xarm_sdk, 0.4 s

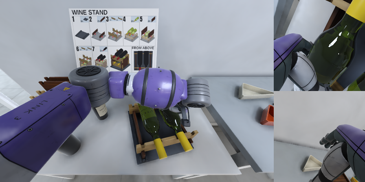R 388 -441 395, 32 -22 -92, 76 -52 39, 96, tips 15 -12 123, 21 106 124, 4 106 125, -13 107 122. L 445 -150 130, 44 52 -73, -17 85 50, 66, tips 16 -7 124, 21 -87 125, 5 -89 125, -12 -87 121. Base. Head 0 43. Camera 172 0 514, 73 0 -68, 0 -100 0
right.set_servo_cartesian([387.9, -440.7, 395.1, 157.3, 0.0, 55.8])
right.set_gripper_position(850)
right.move_thumb(15.0, -12.0, 123.1)
right.move_index(21.1, 105.6, 124.2)
right.move_middle(4.0, 106.3, 125.3)
right.move_ring(-12.5, 106.7, 121.6)
left.set_servo_cartesian([445.3, -150.2, 129.8, 145.6, 27.2, 174.0])
left.set_gripper_position(584)
left.move_thumb(15.5, -6.9, 124.4)
left.move_index(21.3, -87.1, 125.2)
left.move_middle(4.5, -88.7, 125.2)
left.move_ring(-12.3, -86.6, 121.5)
base.move(0.0, 0.0, 0.0)
head.move(0.1, 43.1)

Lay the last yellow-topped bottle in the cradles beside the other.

right.set_servo_cartesian([387.2, -440.6, 395.4, 157.3, 0.0, 55.8])
left.set_servo_cartesian([444.6, -150.6, 118.3, 145.7, 27.4, 173.9])
left.set_gripper_position(455)
left.move_thumb(13.1, -45.9, 116.5)
left.move_index(20.9, -63.0, 122.3)
left.move_middle(4.0, -74.7, 122.8)
left.move_ring(-12.4, -79.2, 121.3)
